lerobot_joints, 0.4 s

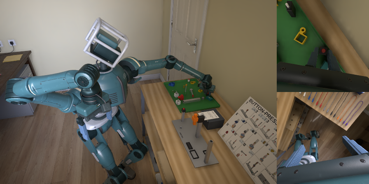R joints 2 132 25 98 -43 105 -156, 328 -351 437, 0 0 -100, 0 -100 0, 110. L joints 84 65 -111 54 -109 64 90, 471 683 28, 2 50 -87, 100 -2 1, 26. Torso joints 346. Base. Camera 748 -670 916, -49 67 -56, 82 57 -4
{"right_j1.pos": 2.0, "right_j2.pos": 131.9, "right_j3.pos": 25.4, "right_j4.pos": 98.3, "right_j5.pos": -42.8, "right_j6.pos": 104.6, "right_j7.pos": -156.1, "right_grip.pos": 100, "left_j1.pos": 84.1, "left_j2.pos": 64.6, "left_j3.pos": -110.6, "left_j4.pos": 54.4, "left_j5.pos": -108.9, "left_j6.pos": 63.5, "left_j7.pos": 90.4, "left_grip.pos": 24, "t1.pos": 346.1, "forward.pos": 0.0, "left.pos": 0.0, "turn_left.pos": 0.0}

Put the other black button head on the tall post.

{"right_j1.pos": 2.1, "right_j2.pos": 131.8, "right_j3.pos": 25.4, "right_j4.pos": 98.3, "right_j5.pos": -42.8, "right_j6.pos": 104.6, "right_j7.pos": -156.1, "right_grip.pos": 100, "left_j1.pos": 84.9, "left_j2.pos": 65.0, "left_j3.pos": -110.4, "left_j4.pos": 55.2, "left_j5.pos": -109.3, "left_j6.pos": 64.3, "left_j7.pos": 90.2, "left_grip.pos": 0, "t1.pos": 346.2, "forward.pos": 0.0, "left.pos": 0.0, "turn_left.pos": 0.0}
